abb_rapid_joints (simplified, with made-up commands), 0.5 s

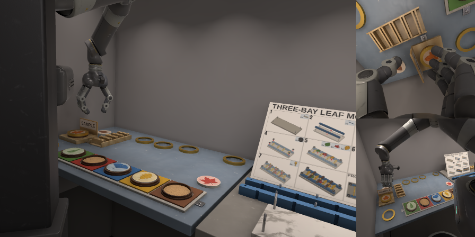R joints 50 61 53 90 -74 69 -105, 642 -153 156, -1 1 -100, -29 96 1, 61, tips 0 -43 176, 30 41 178, 0 41 178, -30 41 178. Torso joints 920. Base. Camera -583 -176 358, 94 -30 -19, -29 -95 7
MoveAbsJ [49.7,61.0,53.2,90.5,-73.9,68.7,-105.0], v10, fine, tool0;
g_MoveTo 60.8;
Set_thumb [0.0,-43.0,175.8];
Set_index [30.3,41.0,178.0];
Set_middle [0.0,41.1,178.1];
Set_ring [-30.3,40.7,178.2];
Set_torso [919.5];
Set_base [0.0,0.0,0.0];

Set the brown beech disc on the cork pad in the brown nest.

MoveAbsJ [37.0,73.4,50.2,57.0,-75.3,81.7,-141.4], v300, fine, tool0;
g_MoveTo 61.1;
Set_thumb [0.0,-42.9,175.7];
Set_index [30.3,40.6,178.2];
Set_middle [0.0,41.4,178.2];
Set_ring [-30.3,41.1,178.2];
Set_base [0.1,0.0,0.0];
